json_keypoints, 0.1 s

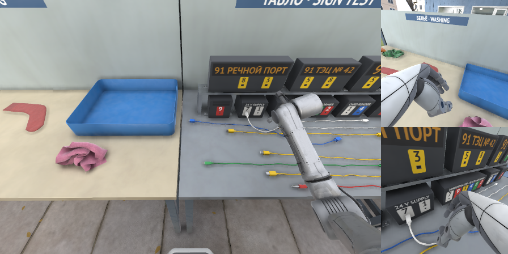R 697 -392 913, 29 35 -89, 65 -76 -9, 12, tips 16 30 122, 18 71 124, 7 47 80, -11 44 71. L 452 642 1105, 41 -49 -77, -77 -64 0, 28, tips 15 -29 134, 25 -72 136, 6 -72 135, -11 -73 131. Base. Head 0 46. Camera 134 2 1435, 69 0 -72, 0 -100 0
{"right": {"points": [662.0, -434.1, 1020.0, 686.1, -380.0, 914.3, 707.1, -404.7, 911.5], "thumb": [16.3, 30.2, 122.4], "index": [17.9, 71.1, 123.8], "middle": [7.0, 46.6, 80.2], "ring": [-10.7, 43.9, 70.9]}, "left": {"points": [402.5, 701.1, 1197.2, 433.8, 627.1, 1104.9, 470.2, 657.7, 1105.0], "thumb": [15.0, -28.6, 134.0], "index": [24.7, -72.3, 135.6], "middle": [6.4, -72.3, 135.4], "ring": [-11.1, -72.9, 131.3]}, "base": [0.0, 0.0, 0.000], "head": [-0.001, 0.801]}

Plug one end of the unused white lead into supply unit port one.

{"right": {"points": [673.9, -480.9, 1015.3, 687.8, -415.2, 914.4, 715.1, -433.5, 911.7], "thumb": [16.5, 29.7, 122.5], "middle": [7.0, 46.6, 80.3], "ring": [-10.7, 43.9, 71.0]}, "left": {"points": [402.5, 700.8, 1197.3, 433.6, 626.8, 1104.9, 470.4, 657.8, 1105.0], "thumb": [14.7, -28.1, 134.3], "index": [24.7, -72.5, 135.6], "middle": [6.4, -72.7, 135.4]}, "base": [0.0, 0.1, 0.000]}
